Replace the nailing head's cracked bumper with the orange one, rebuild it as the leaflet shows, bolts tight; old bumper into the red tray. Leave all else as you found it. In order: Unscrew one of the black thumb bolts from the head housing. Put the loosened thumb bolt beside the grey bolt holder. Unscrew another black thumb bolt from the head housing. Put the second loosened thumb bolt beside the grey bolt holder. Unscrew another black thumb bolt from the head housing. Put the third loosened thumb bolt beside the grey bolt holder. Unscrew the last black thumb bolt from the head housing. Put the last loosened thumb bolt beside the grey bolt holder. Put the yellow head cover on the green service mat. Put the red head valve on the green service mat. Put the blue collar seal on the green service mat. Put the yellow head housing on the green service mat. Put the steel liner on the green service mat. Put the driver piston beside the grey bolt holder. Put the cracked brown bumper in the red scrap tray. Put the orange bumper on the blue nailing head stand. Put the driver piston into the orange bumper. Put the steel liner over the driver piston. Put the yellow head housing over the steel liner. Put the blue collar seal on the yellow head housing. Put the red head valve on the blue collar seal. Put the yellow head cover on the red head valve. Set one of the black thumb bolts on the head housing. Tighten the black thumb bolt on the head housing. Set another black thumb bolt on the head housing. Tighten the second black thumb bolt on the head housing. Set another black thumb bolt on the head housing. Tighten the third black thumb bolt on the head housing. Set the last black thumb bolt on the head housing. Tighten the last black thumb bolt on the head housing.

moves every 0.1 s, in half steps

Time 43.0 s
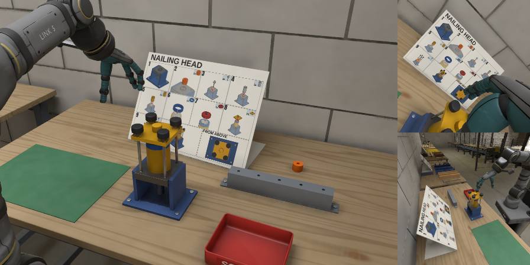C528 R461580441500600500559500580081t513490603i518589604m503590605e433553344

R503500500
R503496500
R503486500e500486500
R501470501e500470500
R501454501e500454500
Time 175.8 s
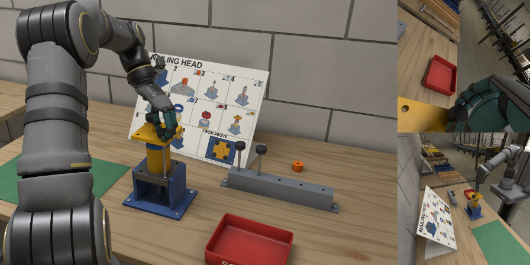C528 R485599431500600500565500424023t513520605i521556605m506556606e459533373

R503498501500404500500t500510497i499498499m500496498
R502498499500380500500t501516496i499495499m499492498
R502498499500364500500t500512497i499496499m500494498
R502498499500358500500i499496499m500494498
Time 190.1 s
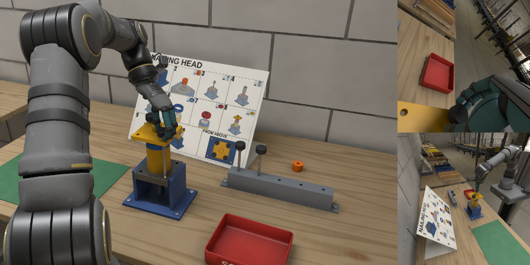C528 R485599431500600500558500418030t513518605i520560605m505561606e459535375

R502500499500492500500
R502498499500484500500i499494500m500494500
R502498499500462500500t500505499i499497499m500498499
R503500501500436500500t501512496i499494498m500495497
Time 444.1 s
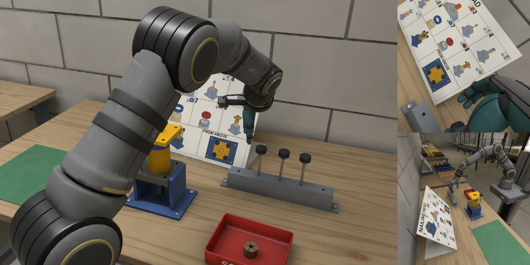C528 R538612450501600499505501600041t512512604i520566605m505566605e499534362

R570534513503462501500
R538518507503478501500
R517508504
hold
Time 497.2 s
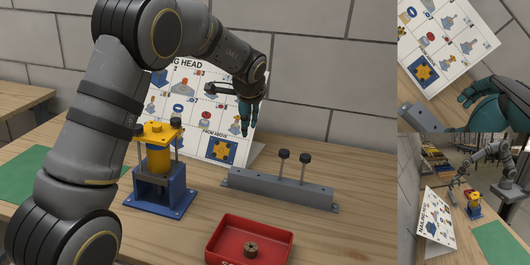C528 R535604447501600499536501593041t512512604i520566605m506566606e491529362

R623558501504446502500
R599546500503456501500
R573534499503468501500
R539520499
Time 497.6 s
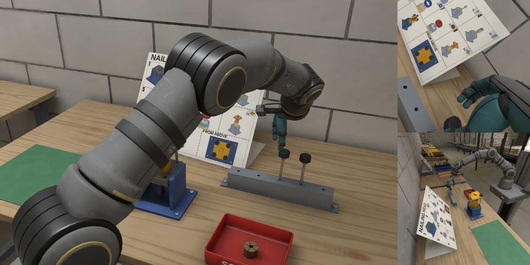C528 R556614447500600500505500600041t512512604i520566605m506566606e509544364

hold
hold
hold
hold
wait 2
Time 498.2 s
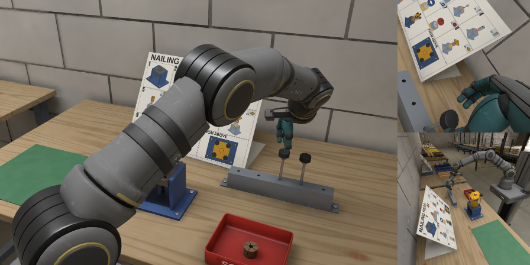C528 R558616447500600500502500600041t512512604i520566605m506566606e511546364

R498498501
hold
hold
hold
R503512501499500503500t500503500i500497500m500497500
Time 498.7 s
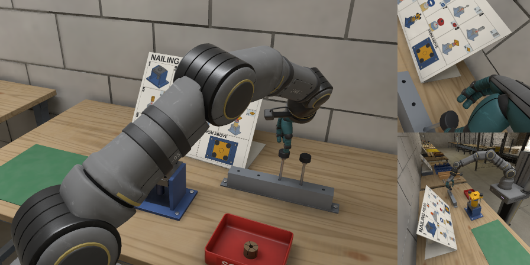C528 R558615447500600500502500600041t512512604i520566605m506566606e511546364

R506526501500500507500t500506500i500495500m500494500
R507534500
R504534500t500504500i500495500m500494500
R502522499t500504500i500495500m500494500
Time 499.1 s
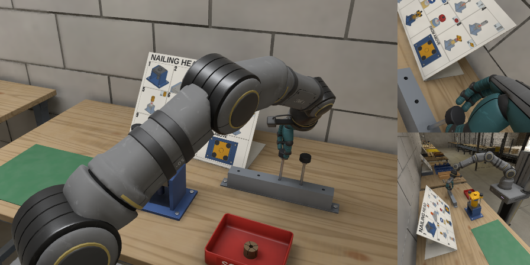C528 R558621447497600500502500600029t513518604i520560605m506559606e513550365

Ri500495500m500494500
Rt500504500i500495500m500494500
Rt500499500i500495500m500499499
Ri500495500
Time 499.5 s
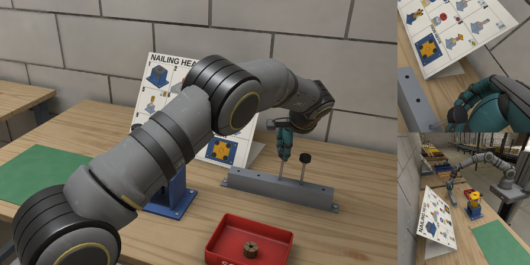C528 R558622447497600500502500600024t513518605i521554606m506555605e513550365

Rt500504500i499499500m499497499
Rt501513498i499497499m499493499
Rt501514497i499497498m499493498
Rt501514497i499495498
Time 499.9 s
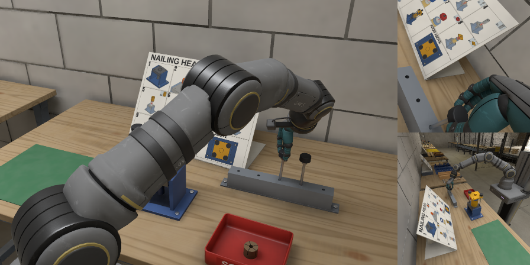C528 R558622447497600500502500600021t513520605i520554605m505554606e513550365

Rt501514496i499494498m500492497
hold
R500496500
R500480500
R500456500499500498500
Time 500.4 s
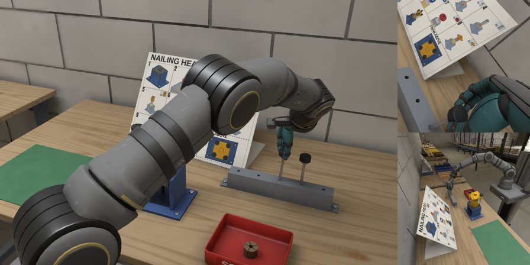C528 R559620447497600500502500600021t513521604i520554605m505554605e513550365

R497420499500498496500
R487394499
R458386493498498497500
R426396487496500498500
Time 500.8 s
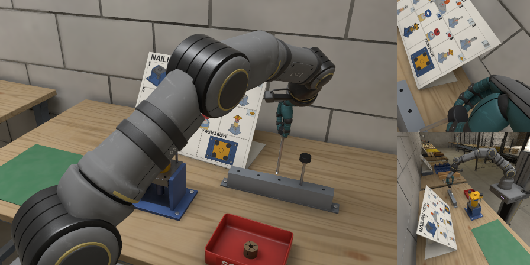C528 R556605447499600500501500600021t513521604i520554605m505554606e508543363

R396408485494500499500t500514496i499493498m500491496
R382418482494498499500t500516496i499492498
R374422480494498501500t500518495m500490496
R373424478494498501500m499490496
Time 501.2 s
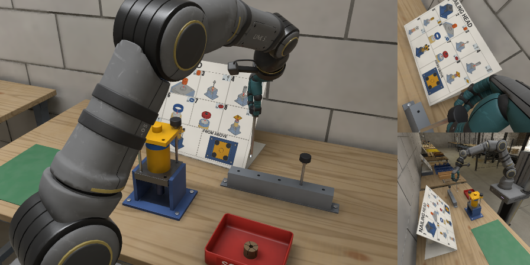C528 R535589443500600497501503600020t512521604i521554605m506554605e495528357

R371424479494498501500t501519495
R371424479491498501500
R372424481
R372426481492498503500
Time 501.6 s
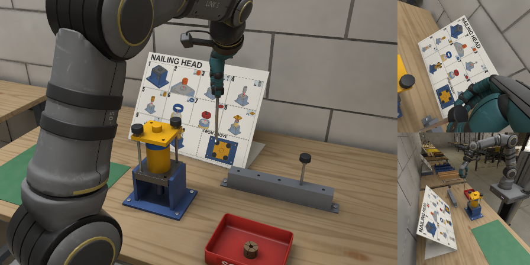C528 R513576439501600493500507600020t512521604i521554605m505554605e481520348

R370440480494498501500
R371456479493496500500
R388476483493498500500
R412492487
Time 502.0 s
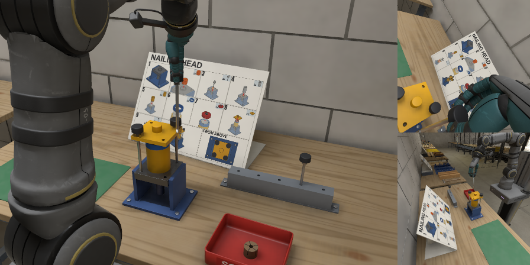C528 R491569436501599489499511599020t512521604i521554605m505554605e471517341

R443510491497500502500
R464518495
R485516498498498501500
hold
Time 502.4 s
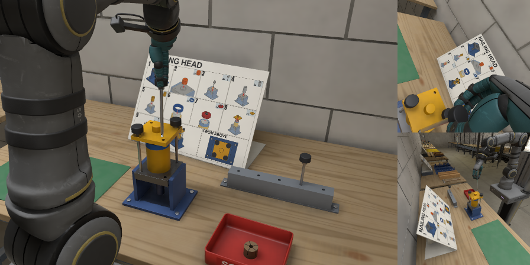C528 R485571435500599488498512599020t512521604i521554605m505554605e469517339

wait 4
R503500501
hold
hold
R504502500
R506506501i498492497m500489495
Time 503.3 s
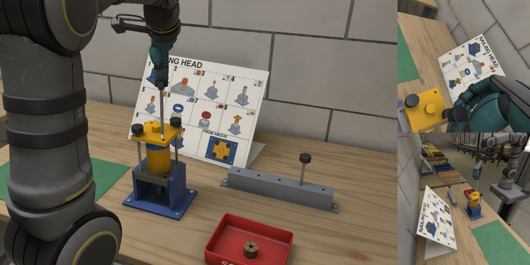C528 R485571435500599488498512599020t512521604i521554605m505554605e469517339

R507508503
R504506502
R503506501
R502508499
